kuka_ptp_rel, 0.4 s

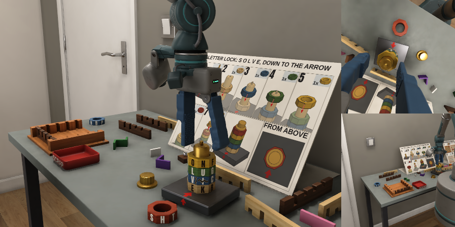R joints 1 43 102 -1 35 -37, 586 -13 118, -1 -1 -100, -59 81 0, 66. Torso joints 255. Base. Camera 421 -676 340, 18 95 -24, 98 -19 0

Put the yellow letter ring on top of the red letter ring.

PTP_REL {A1 0.19, A2 2.66, A3 -0.52, A4 -0.10, A5 -2.16, A6 -0.08}
GRIP(60.0)
